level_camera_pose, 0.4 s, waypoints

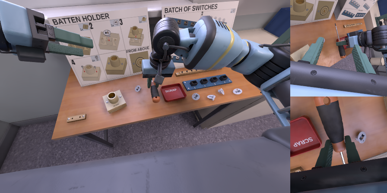R 36 343 284, -10 99 4, -99 -9 -13, 26. L -168 151 253, 64 55 53, 76 -56 -33, 61. Camera 426, 0 84 54, 100 0 0
R509586321490599504401491487026 L458538313564555553576444467061

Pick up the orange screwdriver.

R501576325463592516413460530000 L462540314564555553576444466061
